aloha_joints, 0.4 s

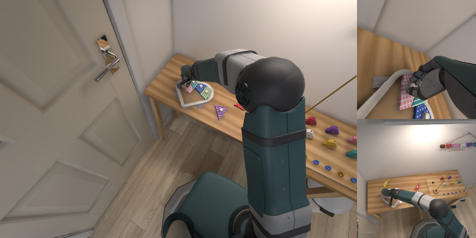R joints -51 41 96 4 -4, 459 506 38, 7 1 -100, 58 81 4, 14, tips 15 31 125, 24 59 126, 6 61 126. Torso joints 487. Camera -9 211 689, 37 28 -89, 59 -80 0
[-0.884, 0.712, 1.668, 0.069, -0.078, 0.14, 0.015, 0.031, 0.125, 0.024, 0.059, 0.126, 0.006, 0.061, 0.126, 0.487]

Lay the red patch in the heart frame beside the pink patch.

[-0.854, 0.626, 1.719, 0.109, -0.073, 0.29, 0.015, 0.025, 0.125, 0.024, 0.068, 0.126, 0.006, 0.069, 0.126, 0.487]
